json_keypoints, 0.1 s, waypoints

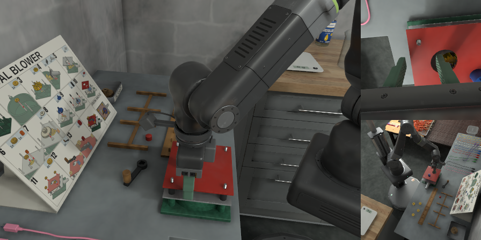R 345 312 87, 0 0 -100, 46 -89 0, 50. Base. Camera 145 662 514, 46 -70 -55, -82 -57 3
{"arm": {"points": [345.0, 312.9, 206.5, 328.4, 343.5, 86.4, 361.0, 281.2, 86.6]}, "base": [0.0, 0.0, 0.000]}

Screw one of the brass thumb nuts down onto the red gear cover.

{"arm": {"points": [359.6, 284.0, 262.3, 339.6, 312.4, 142.1, 379.3, 254.3, 142.4]}, "base": [0.7, 0.3, 0.000]}
